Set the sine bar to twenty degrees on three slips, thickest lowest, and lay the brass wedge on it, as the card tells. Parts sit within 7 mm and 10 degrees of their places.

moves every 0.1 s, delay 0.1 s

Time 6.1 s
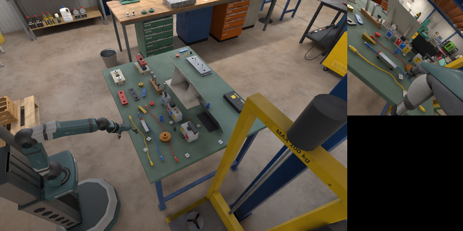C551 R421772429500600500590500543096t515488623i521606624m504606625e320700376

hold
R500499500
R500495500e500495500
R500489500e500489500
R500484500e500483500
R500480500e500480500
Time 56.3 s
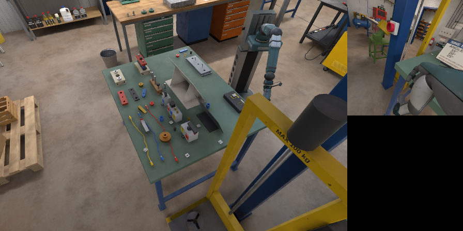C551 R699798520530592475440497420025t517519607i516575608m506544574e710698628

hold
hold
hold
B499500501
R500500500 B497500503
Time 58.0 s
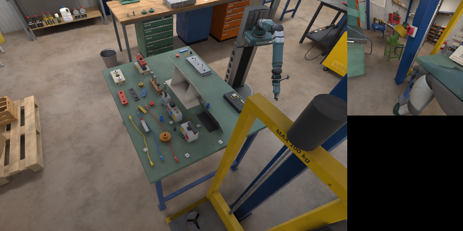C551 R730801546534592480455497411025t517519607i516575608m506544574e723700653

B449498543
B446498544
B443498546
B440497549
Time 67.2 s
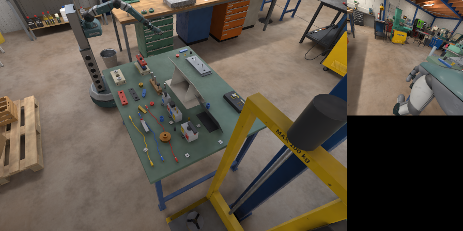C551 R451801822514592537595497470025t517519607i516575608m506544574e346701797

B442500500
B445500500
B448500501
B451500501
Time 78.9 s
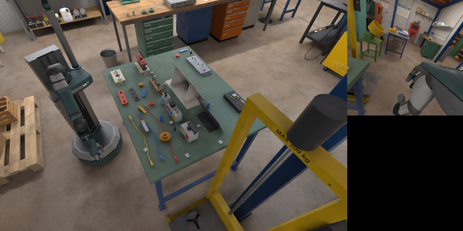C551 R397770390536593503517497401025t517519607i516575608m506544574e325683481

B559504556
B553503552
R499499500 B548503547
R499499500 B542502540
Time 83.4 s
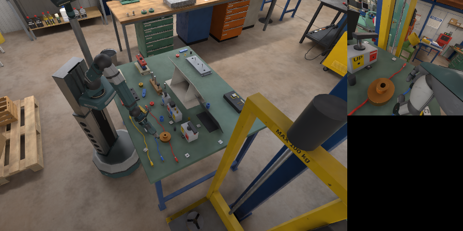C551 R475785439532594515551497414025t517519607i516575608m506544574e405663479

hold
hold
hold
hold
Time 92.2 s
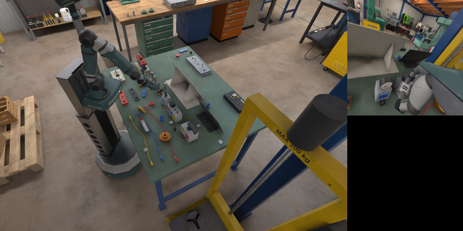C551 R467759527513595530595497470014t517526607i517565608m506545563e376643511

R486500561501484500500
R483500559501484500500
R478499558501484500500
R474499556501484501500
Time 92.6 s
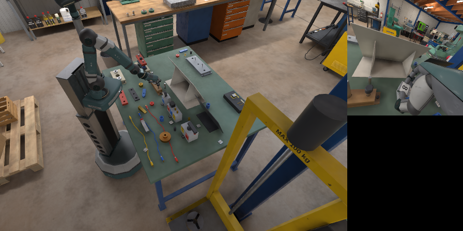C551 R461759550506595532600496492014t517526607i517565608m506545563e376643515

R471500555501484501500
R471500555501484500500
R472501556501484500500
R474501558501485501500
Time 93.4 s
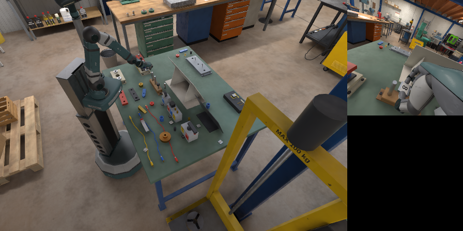C551 R441760594492595532594497534014t517526607i517565608m506545563e377645524

R488502561501489500500
R491503562501490500500
R494503561501491500500
R497504561501492500500
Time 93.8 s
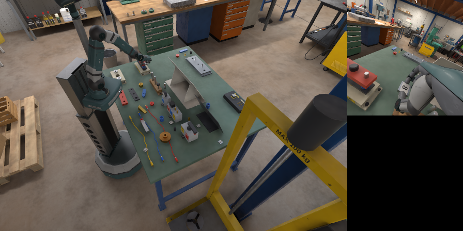C551 R437761618487594530588497548014t517526607i517565608m506545563e382649536

R499503561501493500500
R500504561501494500500
R500504560501494500500
R501504560500495500500
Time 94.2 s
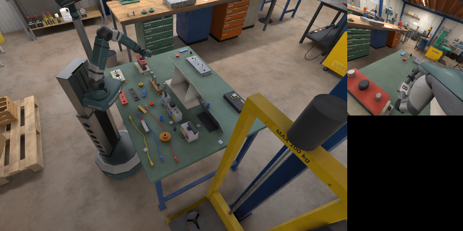C551 R437763645483594529582497557014t517526607i517565608m506545563e388659553

R501503560501495500500
R501503560501495500500
R501504559501496500500t500503497i501495498
R501504556501496500500
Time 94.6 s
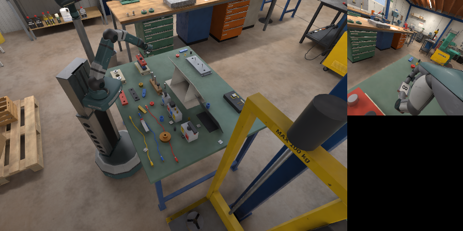C551 R438764666481594527579498562014t517526607i517565608m506545563e391668564

R501503546501497500500
R500502533501498500500
R500501518
hold
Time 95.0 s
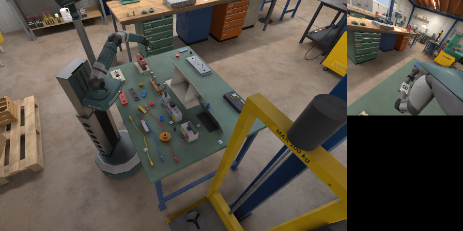C551 R438765684480594527576498565014t518527606i518565608m506545563e393682576

hold
Rt499501499i500496499
R500499500t499500499m500500502
Rm500499503 B497500497
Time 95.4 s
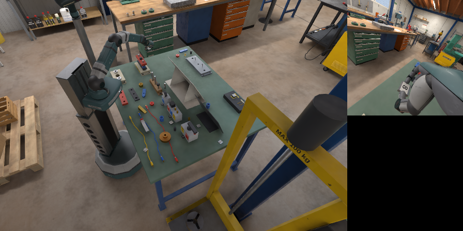C551 R438765684480594527576497565014t517526606i517565609m506545563e393682576

Rm500499503 B491500493
Rm500500503 B484500487
B477500482
B471501476
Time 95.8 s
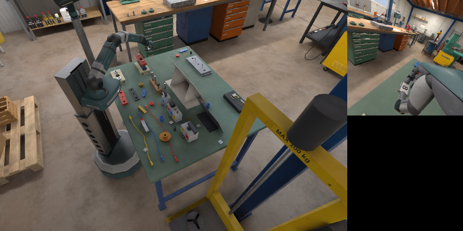C551 R438765683481594528578497563014t517526606i517565609m506544567e391682576

R500500499 B465501471
B460501467
R500499500 B454502464
R500499500 B449502458
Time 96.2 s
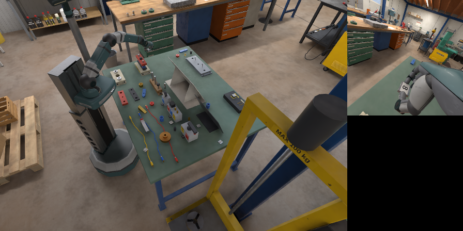C551 R438765679484594530584497555014t517526606i517565609m506544568e380682577

B444502456
B440503453
R500500500 B435503448
B432503446
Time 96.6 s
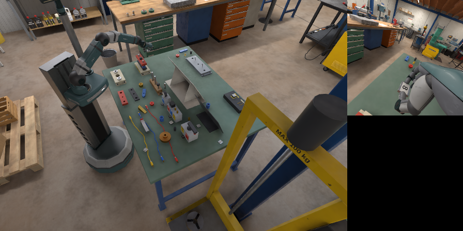C551 R437765674487594532590497544014t517526606i517565609m506544568e369682580

B429504445
B427504442
B426504442
B425504442
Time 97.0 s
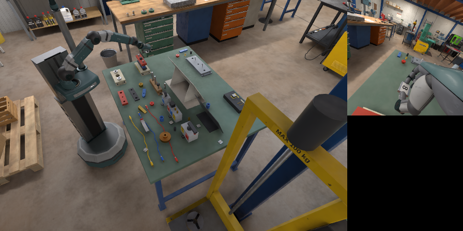C551 R434765668493594533596497529014t517526606i517565609m506544568e352682586

R500500499 B424504440
B424505440
B425505440
B426504442
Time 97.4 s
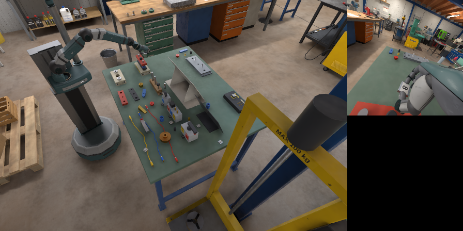C551 R430765662499594534599497511014t517526606i517565609m506544568e335682596

B428504446
B430504445
B433504447
B437503451
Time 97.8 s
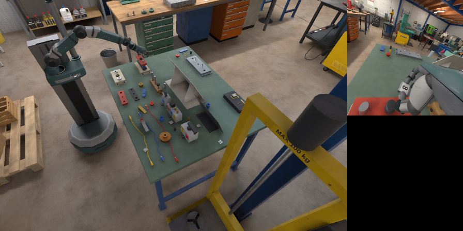C551 R425765657505594534600497493014t517526606i517565609m506544568e317682611

B440503454
B445503457
B450503461
R500500500 B456502467
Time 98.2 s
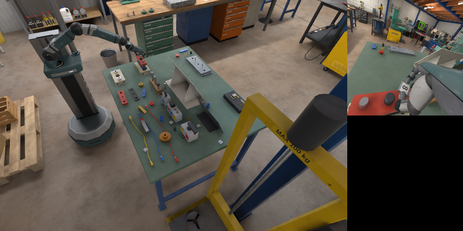C551 R421765654509594533598497481014t517526606i517565609m506544568e310682620

B461502471
B466501475
R500499499 B472501480
R500499500 B479501485
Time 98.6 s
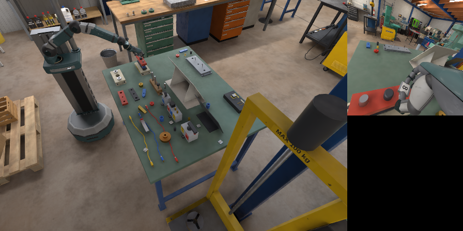C551 R418765653512594532596497472014t517526606i517565609m506544568e303682630

R500499501 B486501489
R500500500 B493501495
B497501496
B494501491
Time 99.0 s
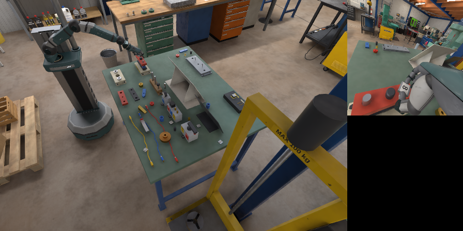C551 R417765654512594532596497471014t517526606i517565609m506544568e302682633

B487501483
B479501476
R499499501 B472501472
B465502466
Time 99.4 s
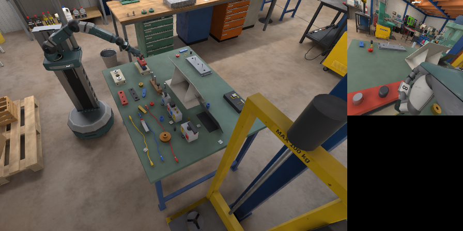C551 R416765647514594531593497465014t517526606i517565609m506544568e300682634

B459502459
R500499499 B453502453
B448503447
B443503440
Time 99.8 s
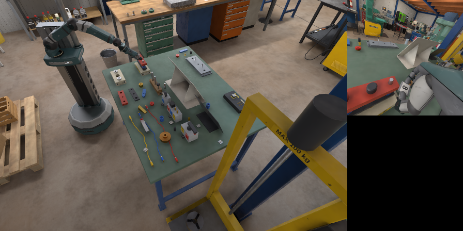C551 R412765639519594529588497452014t517526606i517565609m506544568e295682641

B439504435
R499500500 B435504431
B431505426
B428505423
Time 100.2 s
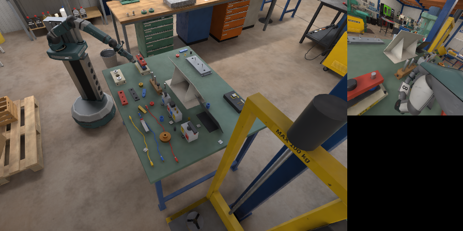C551 R402765625525594523574497433014t517526606i517565609m506544568e289682655

R500500500 B427505421
B426505420
R500500499 B426505418
B426506418
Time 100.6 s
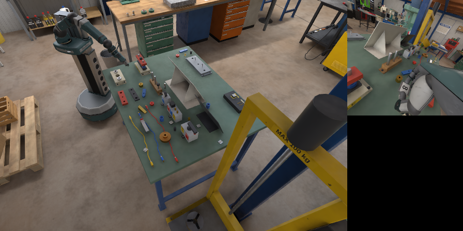C551 R389765615530594517556497417014t517526606i517565609m506544568e286682671

B426506418
B428505422
B430505425
B433505427
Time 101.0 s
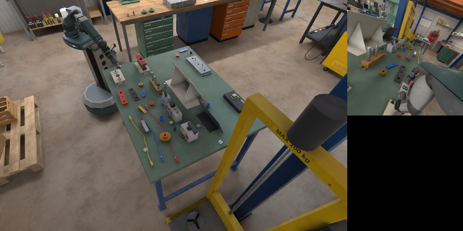C551 R374765607533594509535497406014t517526606i517565609m506544568e288682686

B437504431
R500500500 B442504438
B447503442
B452503448
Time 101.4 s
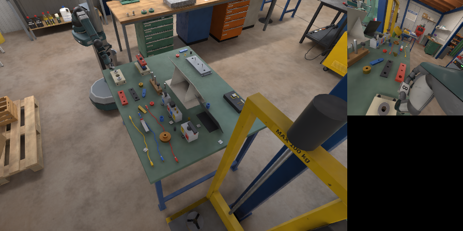C551 R362765604534594503518497402014t517526606i517565609m506544568e290682695

B457502455
R500500500 B463502462
B470501470
B477501478
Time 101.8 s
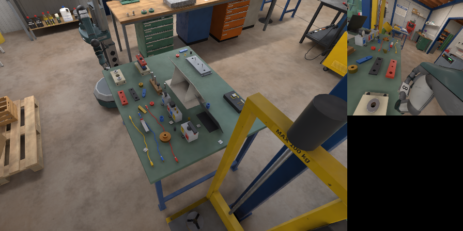C551 R352765602534594499504497400014t517526606i517565609m506544568e294682704

R500500500 B484501486
R501499500 B491500492
hold
B497500497
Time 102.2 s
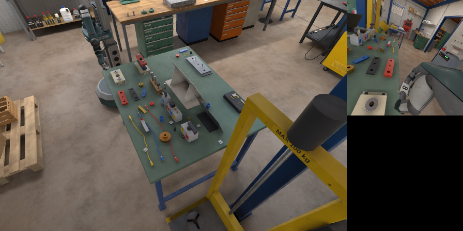C551 R351765603534594498501497400014t517526606i517565609m506544568e297682707

B492500495
R500500501 B486501495
B481500497
B477500498
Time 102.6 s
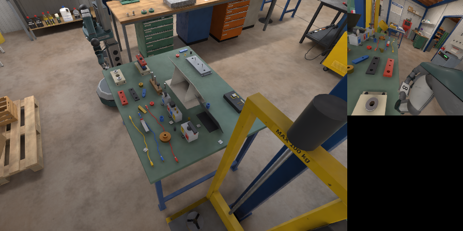C551 R351765604534594497499497400014t517526606i517565609m506544568e298682708

B472500498
B467500496
B463500495
B459500494
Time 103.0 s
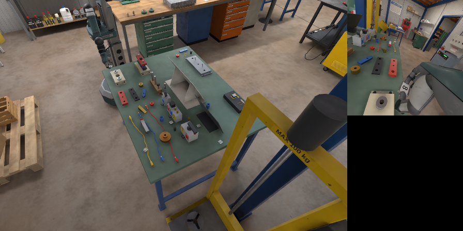C551 R359765610534594497497497400014t517526606i517565609m506544568e306682714

B455500493
B451500492
B447500491
B443500490
